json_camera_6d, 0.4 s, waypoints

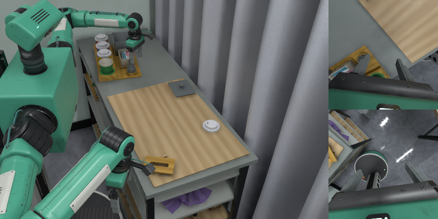R -127 249 997, -2 78 63, -19 61 -77, 110. L -150 -274 1778, -1 78 63, -48 55 -68, 67. Base. Camera 1080, 1 -78 -63
{"right": {"position": [-0.127, 0.249, 0.997], "rotation": [0.982, 0.131, -0.136, -0.189, 0.613, -0.767], "gripper": 0.110}, "left": {"position": [-0.150, -0.274, 1.778], "rotation": [0.878, 0.306, -0.368, -0.479, 0.550, -0.685], "gripper": 0.067}, "base": [0.000, 0.000, 0.000]}

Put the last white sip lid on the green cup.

{"right": {"position": [-0.126, 0.249, 0.997], "rotation": [0.982, 0.132, -0.136, -0.189, 0.614, -0.766], "gripper": 0.110}, "left": {"position": [-0.042, -0.187, 1.717], "rotation": [0.877, 0.304, -0.372, -0.480, 0.549, -0.685], "gripper": 0.067}, "base": [0.000, 0.000, 0.000]}
